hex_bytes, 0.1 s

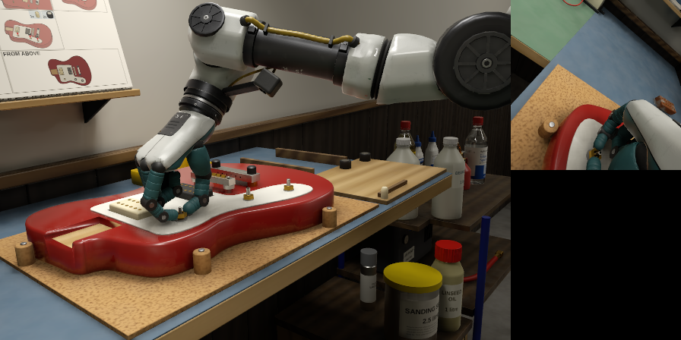R -105 205 584, 1 100 0, -73 0 -68, 3, tips 18 33 106, 18 58 108, 7 44 63, -10 41 57, -22 41 52. Base. Camera 258, -1 24 97, 100 4 0

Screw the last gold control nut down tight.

800800800800800800FFF7FC7F580E7F48388128007FB8108017EC8117FB80080D800800800
